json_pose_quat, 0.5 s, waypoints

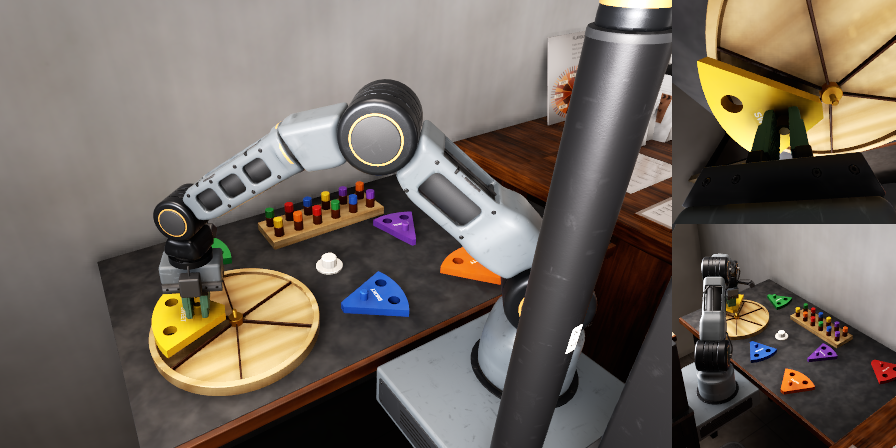R 423 405 69, 2 7 -100, -36 -93 -8, 15. Base. Camera -251 493 621, 74 -41 -53, -50 -87 -3
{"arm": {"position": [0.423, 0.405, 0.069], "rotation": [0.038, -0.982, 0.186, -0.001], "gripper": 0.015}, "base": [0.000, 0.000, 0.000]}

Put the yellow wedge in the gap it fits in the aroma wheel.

{"arm": {"position": [0.425, 0.407, 0.053], "rotation": [0.042, -0.982, 0.186, -0.002], "gripper": 0.000}}
